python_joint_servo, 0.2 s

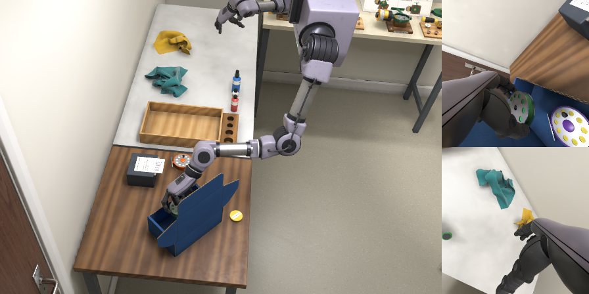R joints -20 49 136 19 -100 27, 304 -449 261, -39 -34 -86, 92 -16 -36, 96, tips 15 -12 123, 26 105 124, 5 106 125, -16 106 122, -40 102 103. L joints 9 22 80 -10 -59 15, 502 531 131, -12 38 -92, -95 -30 0, 65, tips 15 -8 125, 24 -88 126, 5 -88 125, -12 -42 56, -28 -39 51. Torso joints 762. Base. Camera 443 1550 1562, -5 -68 -73, -100 1 6
right.servo_j([-0.357, 0.851, 2.373, 0.340, -1.752, 0.463])
right.gripper.move(0.096)
right.move_thumb(0.015, -0.012, 0.123)
right.move_index(0.026, 0.105, 0.124)
right.move_middle(0.005, 0.106, 0.125)
right.move_ring(-0.016, 0.106, 0.122)
right.move_little(-0.040, 0.102, 0.103)
left.servo_j([0.154, 0.388, 1.390, -0.175, -1.027, 0.262])
left.gripper.move(0.065)
left.move_thumb(0.015, -0.008, 0.125)
left.move_index(0.024, -0.088, 0.126)
left.move_middle(0.005, -0.088, 0.125)
left.move_ring(-0.012, -0.042, 0.056)
left.move_little(-0.028, -0.039, 0.051)
torso.move(0.762)
base.move(0.000, 0.000, 0.000)

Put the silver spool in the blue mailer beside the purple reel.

right.servo_j([-0.357, 0.852, 2.372, 0.339, -1.753, 0.463])
left.servo_j([0.141, 0.471, 1.346, -0.093, -0.969, 0.259])
left.gripper.move(0.050)
left.move_thumb(0.017, -0.031, 0.122)
left.move_index(0.023, -0.076, 0.126)
left.move_middle(0.005, -0.076, 0.124)
left.move_ring(-0.011, -0.041, 0.056)
left.move_little(-0.027, -0.039, 0.051)
